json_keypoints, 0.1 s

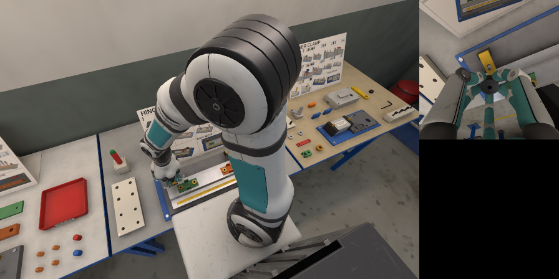R 346 185 108, -1 0 -100, -98 -20 1, 31, tips 0 -22 146, 22 -7 146, 14 20 146, -14 19 147, -21 -7 146. Base. Head -23 55. Camera 7 159 818, 52 -23 -82, -40 -92 0
{"arm": {"points": [347.4, 185.3, 227.8, 371.1, 190.4, 107.6, 321.7, 180.0, 108.0], "thumb": [0.0, -21.9, 146.3], "index": [22.3, -7.3, 146.0], "middle": [14.3, 19.9, 145.8], "ring": [-13.6, 19.0, 146.5], "little": [-20.9, -6.7, 146.3]}, "base": [0.0, 0.0, 0.000], "head": [-0.409, 0.968]}

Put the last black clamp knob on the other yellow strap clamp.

{"arm": {"points": [350.7, 184.0, 227.0, 367.0, 187.5, 106.8, 332.4, 180.2, 107.1], "thumb": [0.0, -11.4, 141.0], "index": [7.2, -2.2, 137.9], "middle": [6.0, 7.0, 138.6], "ring": [-4.4, 5.8, 139.2], "little": [-6.5, -1.8, 139.0]}, "base": [0.0, 0.1, 0.000]}
